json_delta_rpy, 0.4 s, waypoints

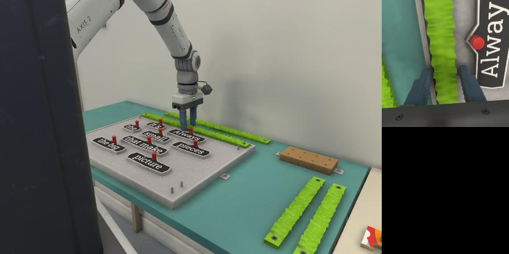R 356 -550 834, 0 0 -100, -24 97 0, 39. Base. Camera -386 -16 1183, 75 -55 -36, -59 -81 0

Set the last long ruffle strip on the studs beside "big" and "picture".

{"arm": {"position": {"x": 0.8, "y": -26.7, "z": 34.0}}, "base": {"forward": 0.1, "left": 0.0, "turn_left": 0.0}}
